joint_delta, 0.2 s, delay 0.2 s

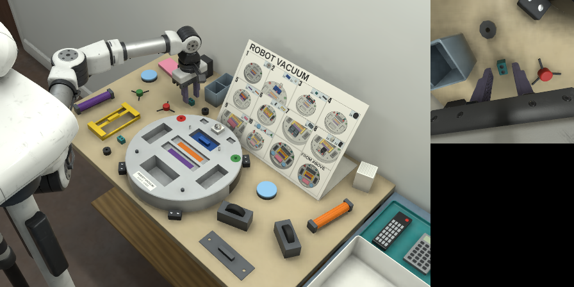R joints -45 91 95 74 88 85 73, 852 90 835, 0 0 -100, -98 20 0, 35. Torso joints 606. Base. Camera -98 -742 1906, 55 42 -72, 61 -79 0

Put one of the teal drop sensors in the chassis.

R500491507499507490500500 B500500500
